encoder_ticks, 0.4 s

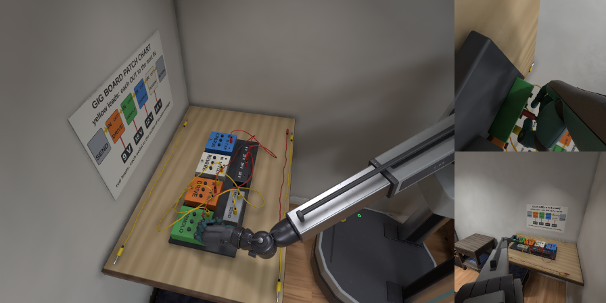R joints -42 71 267 -91 -45 25, 785 433 83, 71 -64 -29, 67 74 0, 8, tips 17 28 104, 18 67 105, 6 36 85, -9 32 78, -18 32 70. Torso joints 695. Base. Camera 548 820 902, 25 -64 -72, -94 -35 -1
1567,2851,267,1016,1541,2332,8,17,28,104,18,67,105,6,36,85,-9,32,78,-18,32,70,695,0,0,2048

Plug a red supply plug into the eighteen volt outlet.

1549,2874,243,1100,1559,2340,8,17,28,104,17,67,105,6,36,87,-9,31,77,-18,33,71,695,0,0,2048
